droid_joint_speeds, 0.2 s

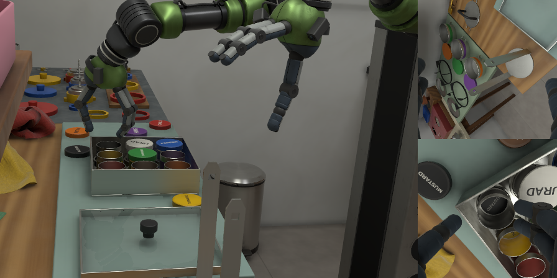R joints -21 7 79 -32 -61 -123, 537 -96 94, -2 1 -100, -90 44 2, 57, tips 0 -37 145, 12 37 147, -12 37 147. L joints 26 -23 138 0 -111 0, 369 360 286, 62 31 -72, -65 -31 -69, 126, tips 0 75 145, 12 -74 147, -12 -74 147. Torso joints 826. Base. Camera 606 1109 457, -23 -93 -30, -97 22 7

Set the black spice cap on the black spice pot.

[0.48, 0.17, -0.25, 0.62, 0.56, -1.18, 0.54, 0.000, 0.000, 0.000, 0.000, 0.000, 0.000, 0.000, 0.000, 0.000, 0.00, 0.00, 0.00, 0.00, 0.00, 0.00, 0.00, 0.000, 0.000, 0.000, 0.000, 0.000, 0.000, 0.000, 0.000, 0.000, 0.000, 0.000, 0.000, 0.00]
